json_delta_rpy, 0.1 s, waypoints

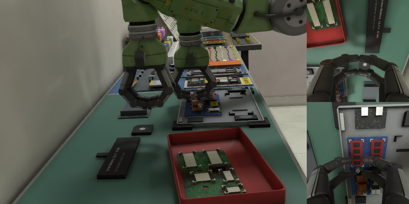R 439 32 21, 0 -4 -100, -100 1 0, 15, tips 19 -17 131, 18 15 130, -18 15 130, -18 -15 130. L 529 266 76, 0 0 -100, 100 -2 0, 0, tips 18 8 130, 18 -5 130, -18 -6 130, -18 7 130. Base. Camera 419 1044 324, 12 -95 -29, -99 -10 -8

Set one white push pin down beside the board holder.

{"right": {"position": {"x": 0.6, "y": -0.2, "z": -1.5}, "rotation": {"roll": 0.1, "pitch": -0.1, "yaw": 0.0}, "grip": 0.06, "thumb": {"thumb_x": 0.0, "thumb_y": 2.9, "thumb_z": -0.9}, "index": {"index_x": 0.0, "index_y": -2.9, "index_z": -1.4}, "middle": {"middle_x": 0.0, "middle_y": -3.1, "middle_z": -1.4}, "ring": {"ring_x": 0.0, "ring_y": 3.2, "ring_z": -1.4}}, "left": {"position": {"x": -0.7, "y": -0.6, "z": -0.1}, "thumb": {"thumb_x": 0.0, "thumb_y": -1.7, "thumb_z": -0.3}, "index": {"index_x": 0.0, "index_y": 2.7, "index_z": -1.3}, "middle": {"middle_x": 0.0, "middle_y": 1.6, "middle_z": -1.0}, "ring": {"ring_x": 0.0, "ring_y": -1.7, "ring_z": -0.9}}, "base": {"forward": -0.4, "left": 0.4, "turn_left": 0.0}}
